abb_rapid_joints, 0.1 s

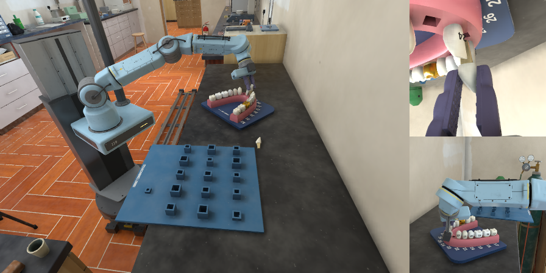R joints -63 68 -55 42 -10 80 46, 637 453 91, 56 -33 -76, 50 87 -1, 16. Torso joints 452. Camera 1017 -368 491, -51 61 -61, 79 61 -6
MoveAbsJ [-63.0,68.4,-55.3,41.6,-10.2,80.2,45.5], vmax, fine, tool0;
g_MoveTo 16.0;
Set_torso [451.7];

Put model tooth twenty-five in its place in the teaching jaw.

MoveAbsJ [-63.3,68.8,-55.1,42.4,-9.8,79.0,46.3], vmax, fine, tool0;
g_MoveTo 0.5;
